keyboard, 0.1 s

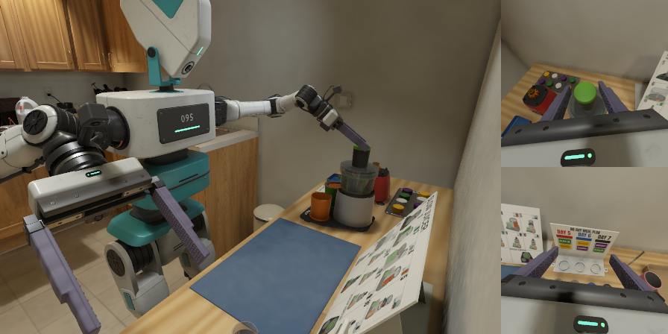R -110 228 254, 64 57 -51, -62 0 -78, 128. L 393 232 923, 78 60 -19, -23 -1 -97, 69. Base. Camera 531, 0 33 95, 100 -1 0

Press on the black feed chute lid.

L> z8
